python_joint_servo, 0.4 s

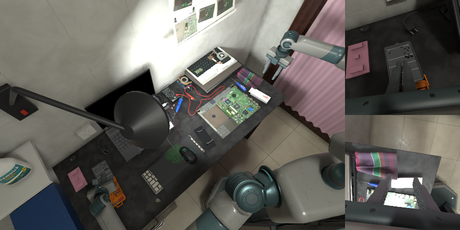R joints 91 34 -91 81 91 -89 -72, 699 -218 147, 0 1 -100, -87 -49 0, 56. L joints 120 126 -124 89 89 -38 -23, 323 850 26, 67 20 -71, 28 -96 0, 4. Torso joints 640. Base. Camera 24 460 1131, 47 -4 -88, -19 -98 -5
right.servo_j([1.581, 0.585, -1.584, 1.416, 1.584, -1.558, -1.249])
right.gripper.move(0.056)
left.servo_j([2.088, 2.204, -2.163, 1.554, 1.560, -0.663, -0.407])
left.gripper.move(0.004)
torso.move(0.640)
base.move(0.000, 0.000, 0.000)

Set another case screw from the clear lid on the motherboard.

right.servo_j([1.579, 0.586, -1.584, 1.417, 1.582, -1.556, -1.249])
left.servo_j([1.949, 2.284, -2.000, 1.814, 1.430, -0.724, -0.184])
left.gripper.move(0.005)
torso.move(0.642)
